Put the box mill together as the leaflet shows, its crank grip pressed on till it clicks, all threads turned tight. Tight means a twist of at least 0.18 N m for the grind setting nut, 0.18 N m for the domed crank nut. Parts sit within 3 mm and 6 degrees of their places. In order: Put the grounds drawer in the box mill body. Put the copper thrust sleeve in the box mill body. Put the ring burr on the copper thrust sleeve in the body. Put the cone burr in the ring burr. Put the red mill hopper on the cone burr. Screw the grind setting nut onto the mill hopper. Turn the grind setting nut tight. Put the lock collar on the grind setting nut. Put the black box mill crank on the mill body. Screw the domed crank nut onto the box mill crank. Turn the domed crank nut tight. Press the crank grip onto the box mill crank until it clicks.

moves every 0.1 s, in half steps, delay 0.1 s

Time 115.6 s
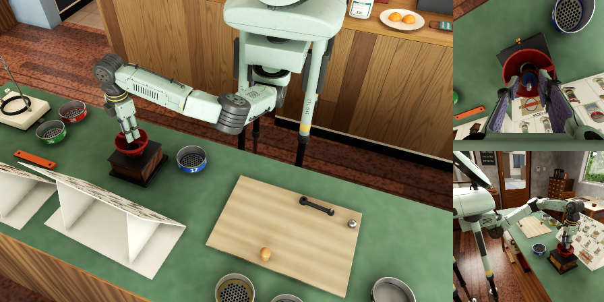C547 R409705466500600500569500428037e493667444

R525434495500490500500
R550436486500482500500e542464500
R587460474500468500500e586468483
R615496466502458499503e618484471
R626518462502452499500e632498472
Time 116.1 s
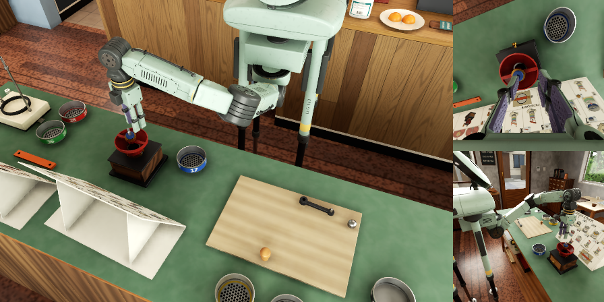C547 R422692462499600500581500441037e510659441

R628528461502450499500e637504479
R627530463502452499500e637508490
R627530463501452497500e634512501
R627532463501452497500e634514513
R629532462502450499500e634520522
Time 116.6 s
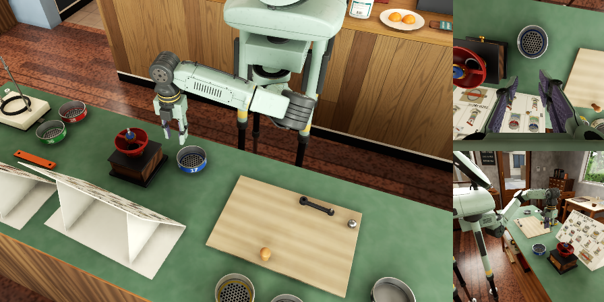C547 R456699451499600499598501482040e547662440

R626530462502452499500e632524533
R628530460501450497500e627524545
R629530462501450497500e621530553
R627530463502452499500e611532561
R628530460502452499500e608534571
